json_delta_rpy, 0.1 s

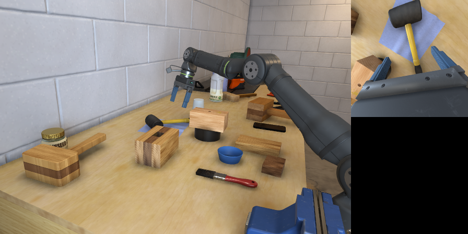R 705 -369 1021, 19 24 -95, 80 -60 1, 110. Camera 232 673 1318, 40 -86 -31, -90 -43 3

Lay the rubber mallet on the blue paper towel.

{"arm": {"position": {"x": -1.3, "y": 0.4, "z": 6.3}}}
